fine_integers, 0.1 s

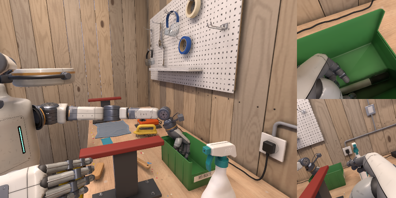R 450 -32 1127, -12 91 -41, 90 27 35, 96, tips 15 -12 123, 21 106 124, 4 106 125, -13 107 122, -28 104 102. L 603 405 934, 7 -49 -87, -64 -69 34, 12, tips 15 -27 124, 15 -66 125, 7 -42 70, -10 -41 61, -22 -39 56. Camera 745 -219 1342, -42 88 -20, 90 43 -2
45037,-3234,112656,-10946,-18986,-11319,9600,1493,-1202,12307,2112,10563,12425,394,10632,12533,-1255,10667,12163,-2815,10435,10223,60266,40489,93415,25097,-8894,3211,1182,1535,-2729,12405,1496,-6577,12476,679,-4246,7028,-1009,-4051,6083,-2159,-3929,5591

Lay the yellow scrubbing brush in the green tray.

45026,-3242,112655,-10949,-18983,-11327,9600,1492,-1200,12307,2112,10562,12425,393,10631,12533,-1256,10666,12164,-2815,10434,10224,60246,40439,97286,25085,-8899,3203,1341,1466,-2669,12407,1455,-6691,12472,623,-4312,7301,-1014,-4110,6428,-2141,-3953,5794
